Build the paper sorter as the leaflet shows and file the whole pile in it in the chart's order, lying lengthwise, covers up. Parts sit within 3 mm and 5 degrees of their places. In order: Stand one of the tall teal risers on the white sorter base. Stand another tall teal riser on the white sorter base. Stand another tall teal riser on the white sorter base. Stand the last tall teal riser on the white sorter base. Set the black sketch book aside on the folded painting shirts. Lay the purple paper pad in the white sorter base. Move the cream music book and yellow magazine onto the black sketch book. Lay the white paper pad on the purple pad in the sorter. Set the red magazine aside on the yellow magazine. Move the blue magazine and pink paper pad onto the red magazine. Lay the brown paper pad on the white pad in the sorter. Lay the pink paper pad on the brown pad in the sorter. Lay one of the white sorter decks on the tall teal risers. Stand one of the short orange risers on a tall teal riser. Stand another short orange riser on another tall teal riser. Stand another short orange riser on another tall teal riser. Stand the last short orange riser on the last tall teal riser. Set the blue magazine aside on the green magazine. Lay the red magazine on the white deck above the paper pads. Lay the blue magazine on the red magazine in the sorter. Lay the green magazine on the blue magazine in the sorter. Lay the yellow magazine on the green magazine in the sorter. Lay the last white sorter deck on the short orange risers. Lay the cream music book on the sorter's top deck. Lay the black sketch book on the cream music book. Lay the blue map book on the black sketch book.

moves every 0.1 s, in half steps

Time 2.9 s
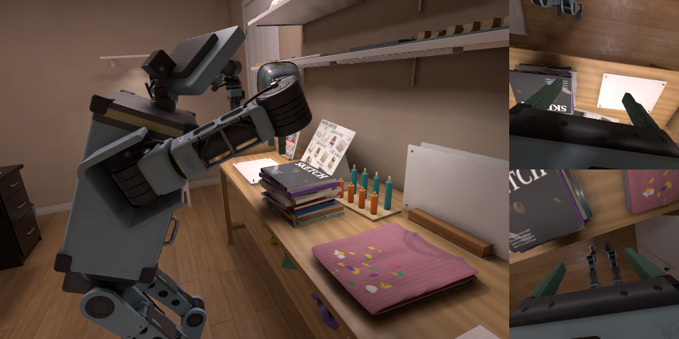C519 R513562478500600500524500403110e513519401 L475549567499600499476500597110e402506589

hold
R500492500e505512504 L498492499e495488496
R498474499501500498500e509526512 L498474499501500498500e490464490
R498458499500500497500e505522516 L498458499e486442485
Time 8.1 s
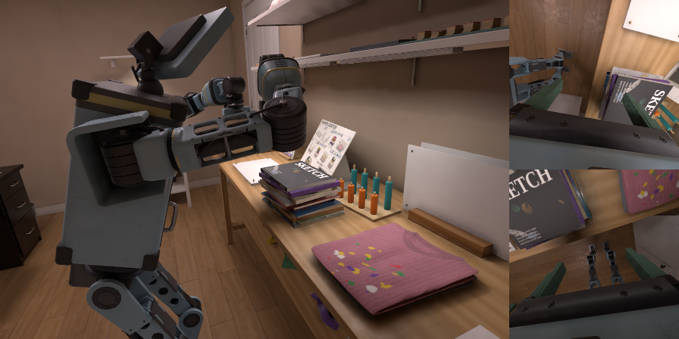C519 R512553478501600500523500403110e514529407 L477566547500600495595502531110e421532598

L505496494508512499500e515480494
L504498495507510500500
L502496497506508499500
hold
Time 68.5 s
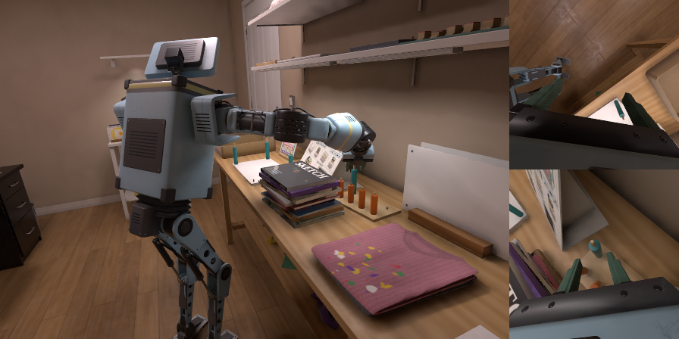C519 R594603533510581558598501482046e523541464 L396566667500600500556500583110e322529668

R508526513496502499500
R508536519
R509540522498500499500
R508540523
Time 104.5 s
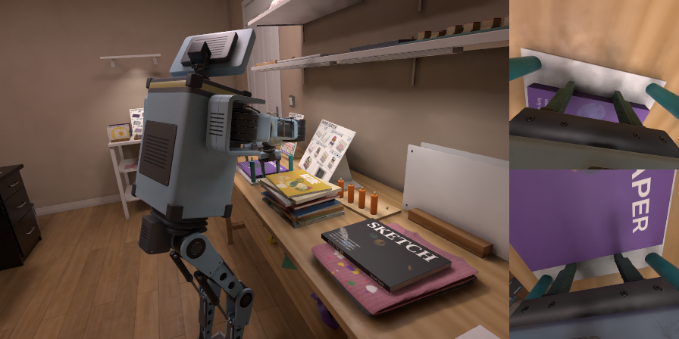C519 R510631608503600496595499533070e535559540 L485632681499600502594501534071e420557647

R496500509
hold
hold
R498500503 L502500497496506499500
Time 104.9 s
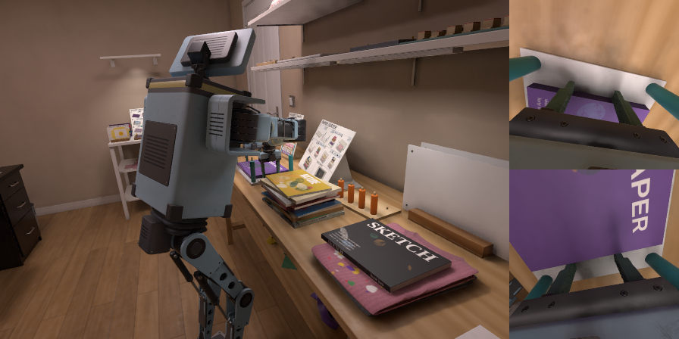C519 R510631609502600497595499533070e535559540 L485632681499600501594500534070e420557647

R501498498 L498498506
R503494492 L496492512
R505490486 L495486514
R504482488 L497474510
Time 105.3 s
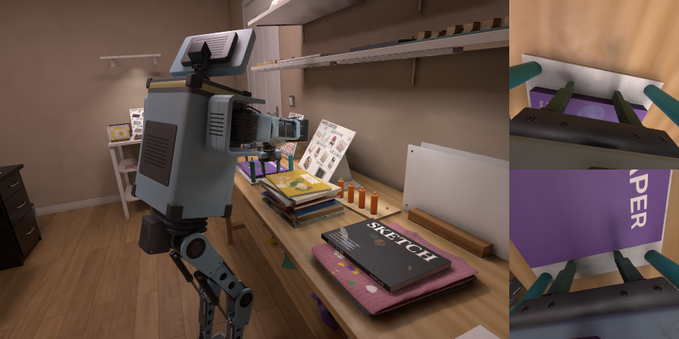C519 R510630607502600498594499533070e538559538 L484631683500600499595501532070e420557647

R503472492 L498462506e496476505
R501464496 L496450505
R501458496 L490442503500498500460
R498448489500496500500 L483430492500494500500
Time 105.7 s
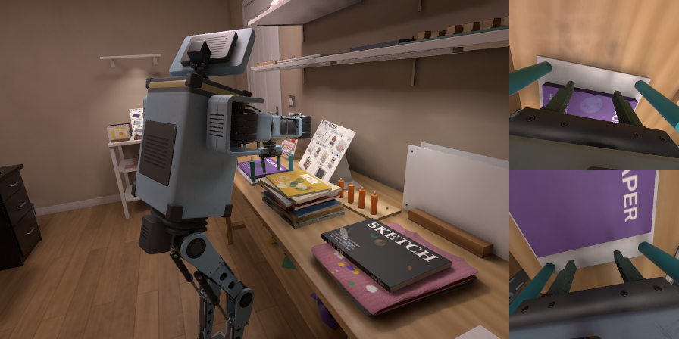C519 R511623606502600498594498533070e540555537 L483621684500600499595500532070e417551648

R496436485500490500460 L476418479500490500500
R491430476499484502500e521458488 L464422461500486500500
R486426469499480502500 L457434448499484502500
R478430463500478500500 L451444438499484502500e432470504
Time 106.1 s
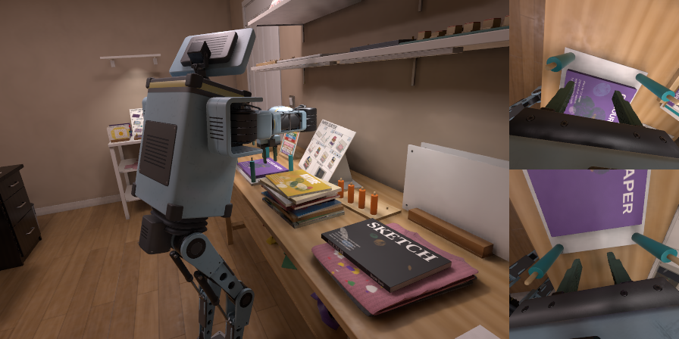C519 R509608601502600499590499543040e545547534 L476604676500600500591500541065e405545651

R474440458500478500500 L448452433497482500500
R473450460499480502500 L448464436497482500500
R478462466499484502500 L455478444497486500500
R481474476499488502500 L467490458497490500500
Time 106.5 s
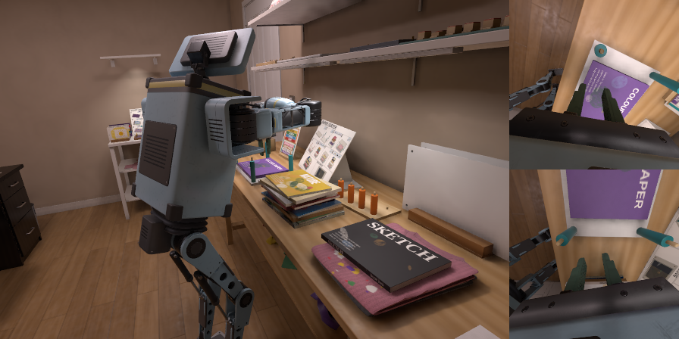C519 R504596592502600500583499556030e549541530 L466596662500600499586500552030e391541650

R486486482499492502500 L476500472499492502500
R494494491500496500500 L486502485
R500498497500498500500
hold
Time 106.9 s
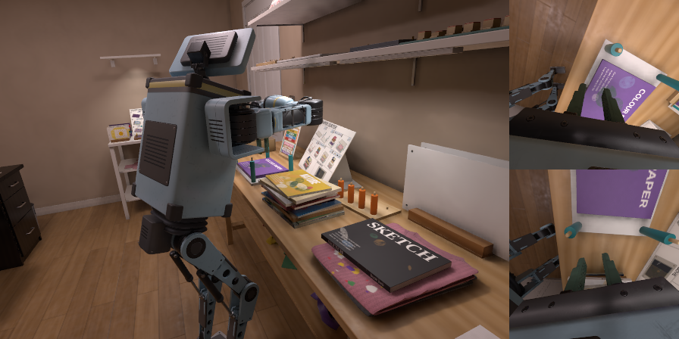C519 R502594590501600500581499559030e549540529 L462595658499600499584501555030e388541650

hold
hold
B500498498
B499494495
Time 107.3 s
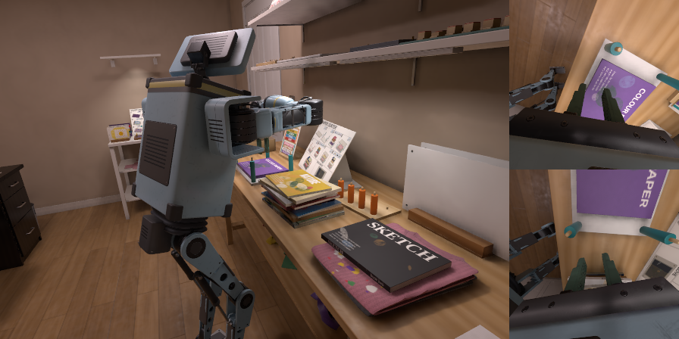C519 R502594589501600499581499559030e549540529 L463595658499600498584501554030e388541650

B498489492
L502500497 B497485489
B496482486
B495478483
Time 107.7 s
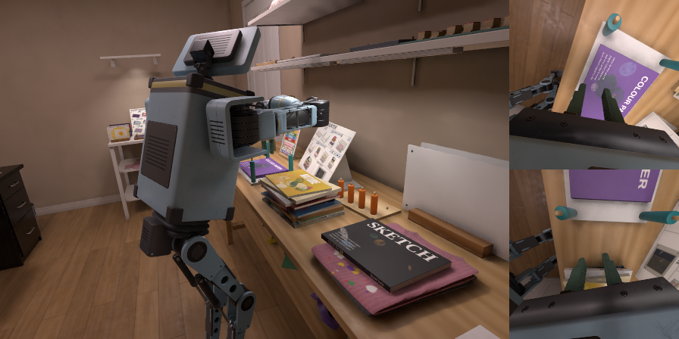C519 R508594582501600499583499556030e553540520 L471595651499600498586502552030e396541646

B495475480
B494472478
B494469476
B493467474
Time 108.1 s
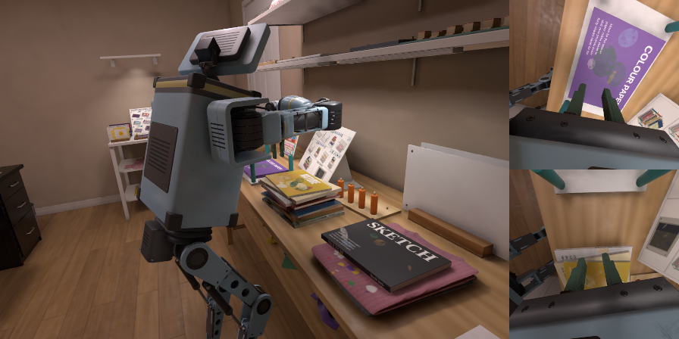C519 R520594564501600499587499550030e560540502 L488596636499600498589502545030e411541637

B492465472
B492464471
B492463471
B492463471
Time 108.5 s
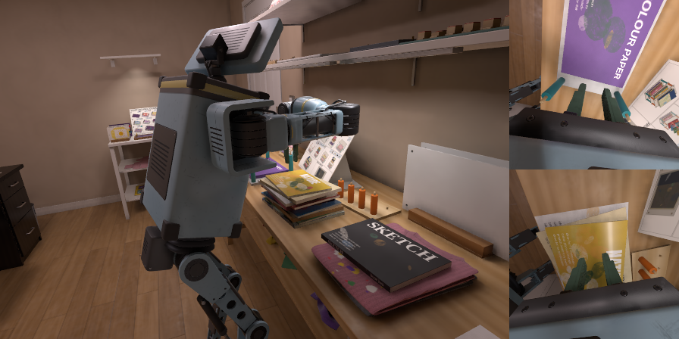C519 R532594542501600499591499542030e566540477 L507595616499600498593502537030e430541625

B492463471
B492463471
B493464472
B493466473
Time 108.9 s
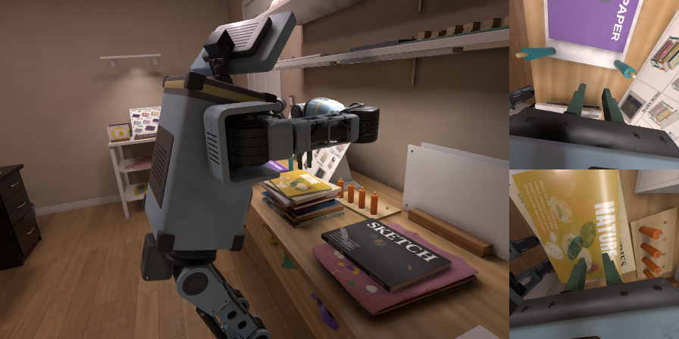C519 R541594522501600499594499535030e570540451 L522595598499600499596502529030e448541611

B493468474
B494471476
B495473479
B495476482
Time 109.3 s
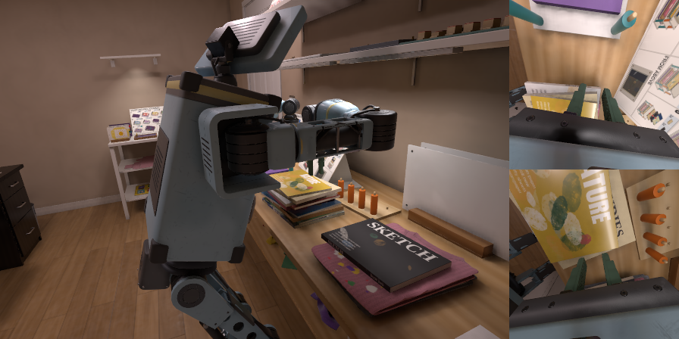C519 R548594502501600499596499528030e572540429 L535595580499600499597502522030e462541598

B496480484
R499500502 B497484487
B497488490
B498491493
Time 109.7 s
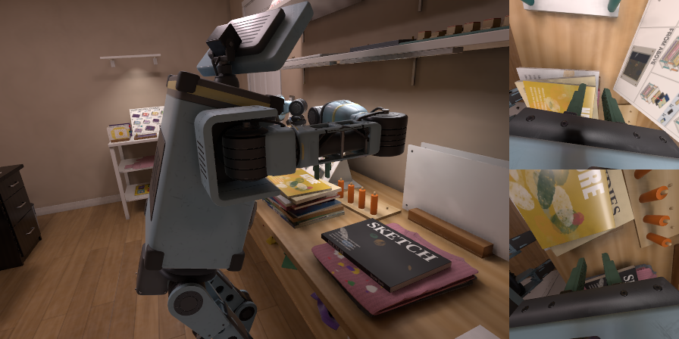C519 R552594491501600499597499524030e572540417 L542595569499600499598502518030e469541590

hold
hold
hold
hold
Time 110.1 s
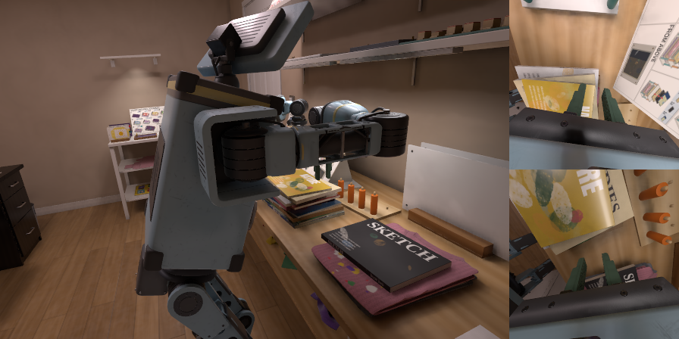C519 R552595490501600499597499523030e573540416 L542596568499600499598501518030e470541589

hold
hold
hold
hold
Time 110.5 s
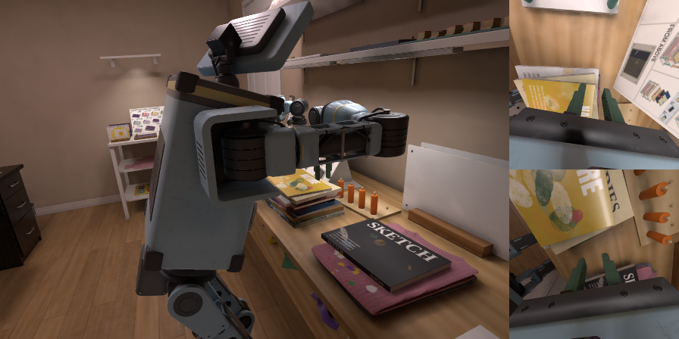C519 R552595490501600499597499523030e572540416 L542595568499600499598501518030e470541589

R492506504500498500500 L484506498500498500500
R484514505 L468512493500494500500
R475520506500494500500 L450520490500492500500
R473522510500492500500 L438524489502488501500
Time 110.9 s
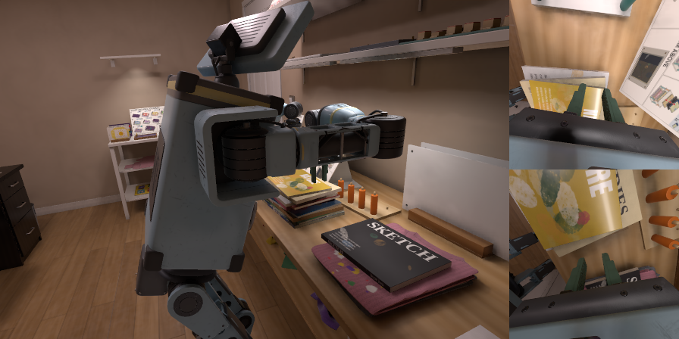C519 R548598491501600499596499527030e572542417 L534599566499600499597502523030e465542590

R472524511497494500500 L436526489502488501500
R473522510497494500500 L441524488501488498500
R480518507 L453520490500492500500
R484512505500496500500 L468512493500496500500
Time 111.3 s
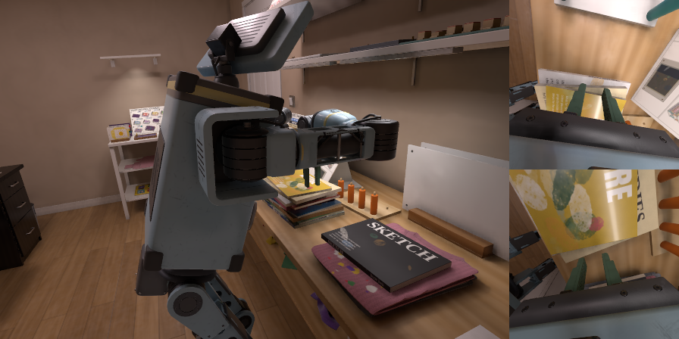C519 R543602493501600498595500530030e570545422 L522603563499600500595501530030e454543591

L485506496500498500500
hold
hold
hold
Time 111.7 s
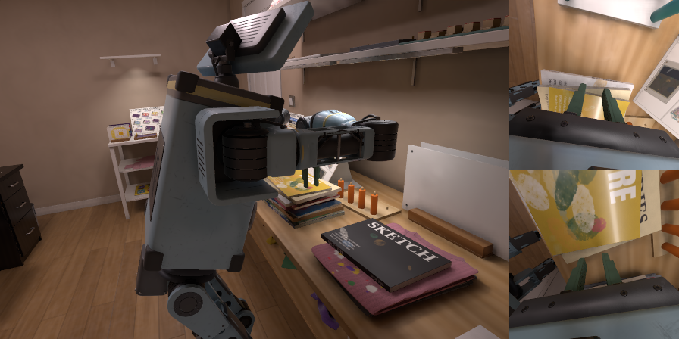C519 R542602493501600498595500531030e570545422 L521604563499600500595501530030e452543591

R504518495500502500540 L501516496499500502540
R508534493 L502532494
R506540495 L502536494
R503534500 L502530494
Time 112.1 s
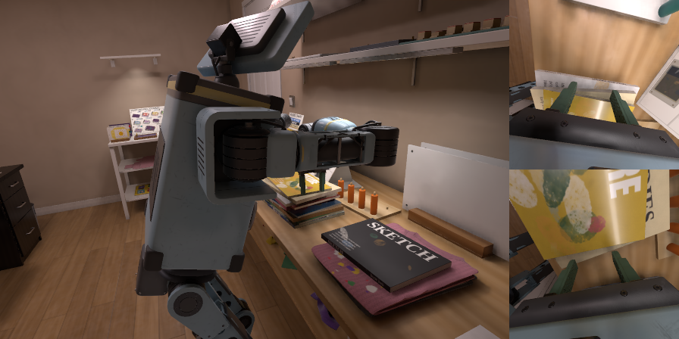C519 R543609492501600498595500530070e570548421 L522610562498600500595502531069e453545591

R499520504 L502518494
R498506506 L502506494
R496500512 L503500490
R495500516 L505500484
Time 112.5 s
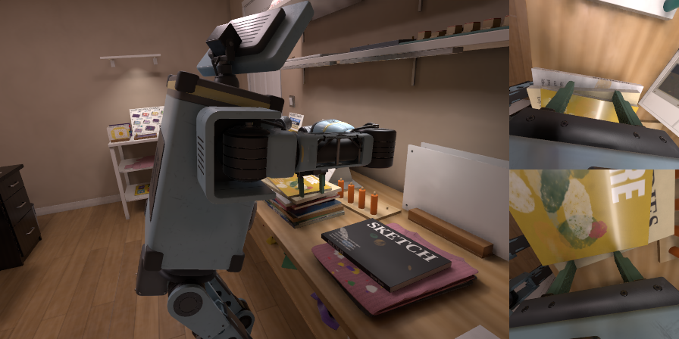C519 R543611494501600498595500530070e569550422 L522611560498600500595502531070e454546591

R495500516 L505500484
R494500518 L506500482e513494500
hold
R494500518506498502500
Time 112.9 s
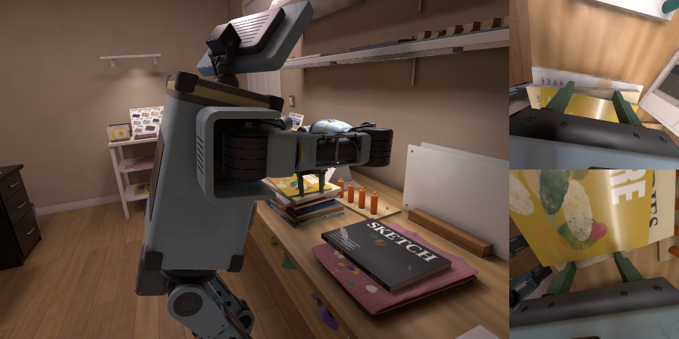C519 R543611494501600495595500530070e568550424 L522611560497600502595502531070e456545591

hold
hold
R497494518 L504496478494500498500
R501488518508496503500 L502490477494498498500
R506486519508492503500 L501490476494494498500
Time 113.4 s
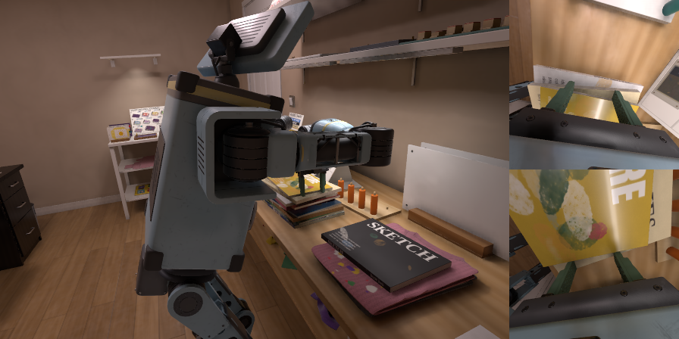C519 R544610494501600495595500532070e569549424 L522611560496600503594502534070e456545591

R510490520508488503500 L500492473494492498500
R510494520508488503500 L500494473492490497500
R510494520508488503500 L500496473492490497500
R507494520508486503500e500492503 L502498474494490495500
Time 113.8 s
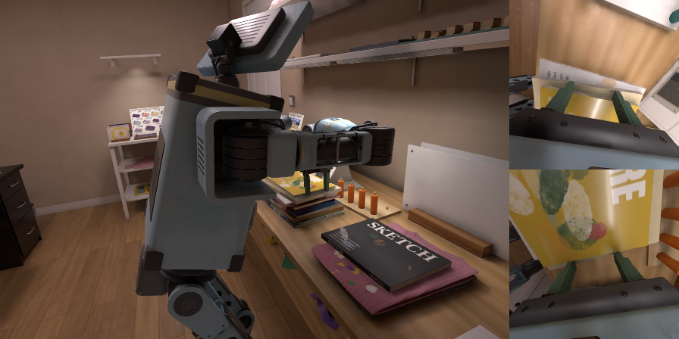C519 R549610495502600495591500541070e569549424 L520610558496600502590503542070e456545591

R506498519508488503500 L502500474494490495500
R501504518508490503500 L504506475494494495500
R497508518 L504510478494496495500
L507506480
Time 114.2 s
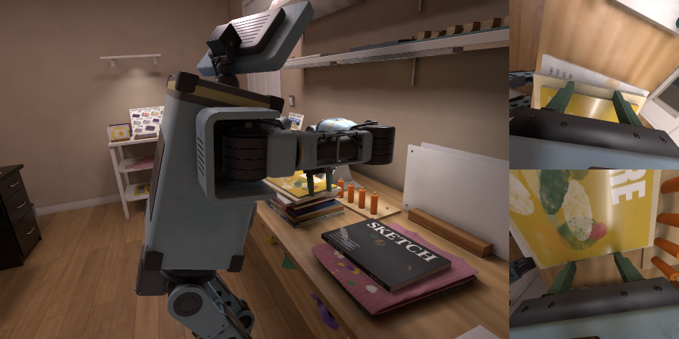C519 R551611495503600495589500546070e569548423 L519611557496600502588502547070e456545591

R490504517
hold
hold
R495502506 L503502492
R501498498 L499498502
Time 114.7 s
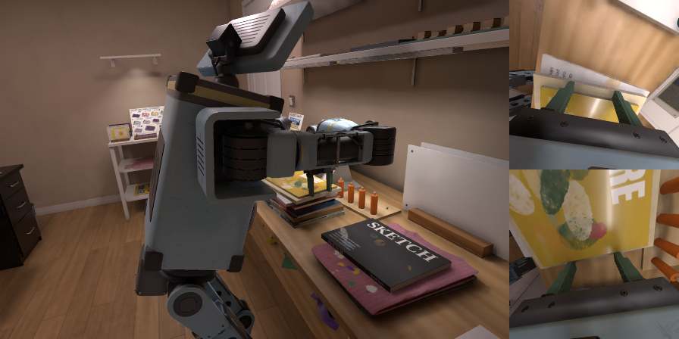C519 R551611495502600497589500546070e569548423 L519611557497600501588502547071e455546591

R504494491 L496494509
R508488486 L495488514
R506480489502498501500 L494480511498502499500
R504474491502498501460 L494474511498502499460
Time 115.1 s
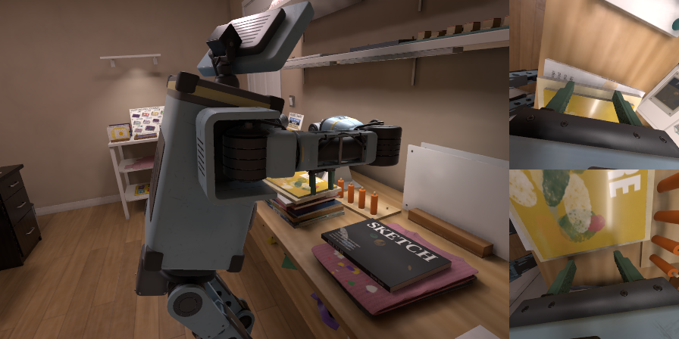C519 R552608493501600499588500547070e571547419 L518608559498600499589502546070e452545591

R505476486503500502500 L492478514497502498500
R505484484505500504500 L491488516495500496500
R503494490
L498498503
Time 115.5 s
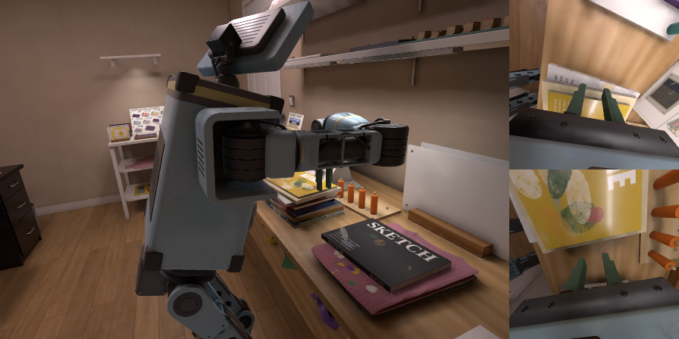C519 R553605490499600501588500547030e573546415 L517606561500600497589501546030e447543591

hold
hold
hold
hold
R499520502497500498540 L498520503500500503540
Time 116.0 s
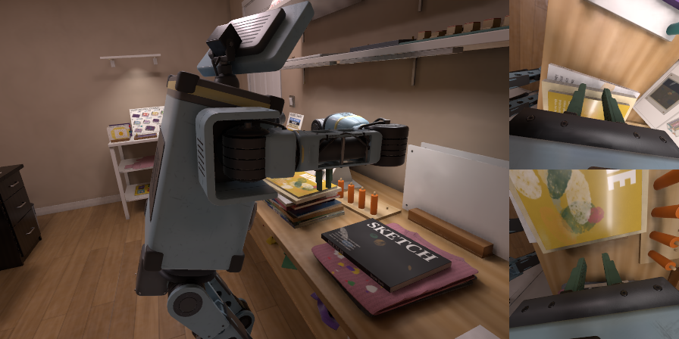C519 R553605491499600501588500547031e573546415 L517606561500600497589501546032e447543591

R499538504495500496500 L495538506504500505500
R499544504 L498544503
R499536504498500499500 L501538498
R498522503 L501522496
